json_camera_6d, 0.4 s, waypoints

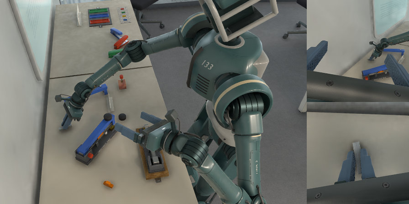R -418 110 1388, -50 78 37, -48 -61 63, 12. L -62 57 867, -80 -35 48, 57 -23 79, 110. Base. Camera 1860, 0 -73 -69
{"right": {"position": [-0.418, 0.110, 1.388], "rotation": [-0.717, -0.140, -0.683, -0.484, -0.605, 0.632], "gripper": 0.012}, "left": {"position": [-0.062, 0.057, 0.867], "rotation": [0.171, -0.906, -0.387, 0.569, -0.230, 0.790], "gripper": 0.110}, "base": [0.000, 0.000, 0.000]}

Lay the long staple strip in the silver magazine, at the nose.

{"right": {"position": [-0.384, 0.068, 1.338], "rotation": [-0.656, -0.075, -0.751, -0.598, -0.555, 0.578], "gripper": 0.000}, "left": {"position": [-0.061, 0.057, 0.867], "rotation": [0.171, -0.906, -0.387, 0.569, -0.230, 0.790], "gripper": 0.110}, "base": [0.000, 0.000, 0.000]}
